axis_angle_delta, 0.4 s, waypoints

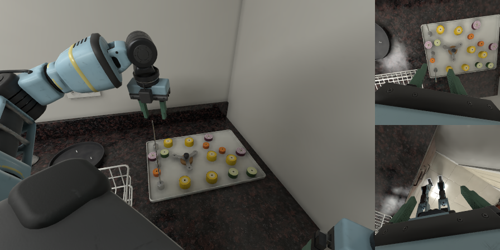R 278 -111 200, 0 0 -100, 0 -100 0, 110. L 410 412 272, 16 7 -99, 46 -89 1, 50. Base. Head 35 34. Camera 80 51 553, 68 47 -56, 57 -82 0

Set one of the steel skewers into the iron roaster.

right position: 0.0 0.0 0.0
left position: 0.6 2.2 -3.1; rotation: 0.06 -0.08 -1.00 13.0
base: 0.0 0.0 0.0
head: -0.1 0.0
